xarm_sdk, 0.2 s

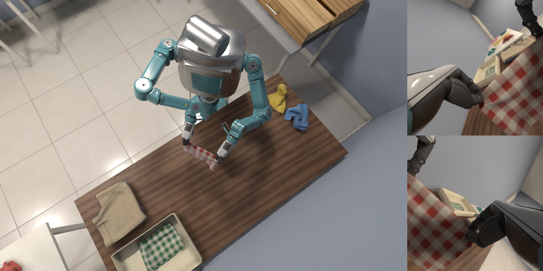R 548 -40 268, 41 -8 -91, 89 -16 42, 0, tips 15 32 124, 21 46 124, 8 47 125. L 601 153 266, 38 -14 -92, -86 31 -40, 0, tips 15 -36 125, 22 -48 125, 4 -48 124. Base. Camera 847 115 1487, -29 -5 -96, -19 98 0
right.set_servo_cartesian([547.8, -39.8, 268.1, 155.3, 0.4, 79.5])
right.set_gripper_position(0)
right.move_thumb(15.3, 32.4, 123.7)
right.move_index(21.3, 45.8, 124.1)
right.move_middle(7.7, 47.0, 125.2)
left.set_servo_cartesian([600.8, 153.2, 266.3, -156.2, 0.1, -110.1])
left.set_gripper_position(0)
left.move_thumb(15.3, -36.2, 124.7)
left.move_index(21.8, -48.4, 125.1)
left.move_middle(3.9, -47.6, 124.2)
base.move(0.0, 0.0, 0.0)

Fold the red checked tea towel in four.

right.set_servo_cartesian([569.5, -65.3, 279.1, 154.8, 0.2, 86.5])
right.move_thumb(17.9, 56.8, 114.2)
right.move_index(18.6, 30.5, 115.7)
right.move_middle(4.9, 39.3, 119.8)
left.set_servo_cartesian([600.2, 133.3, 277.5, -155.1, 0.1, -103.5])
left.move_thumb(18.2, -64.6, 112.3)
left.move_index(19.1, -30.6, 115.7)
left.move_middle(4.8, -40.6, 120.1)
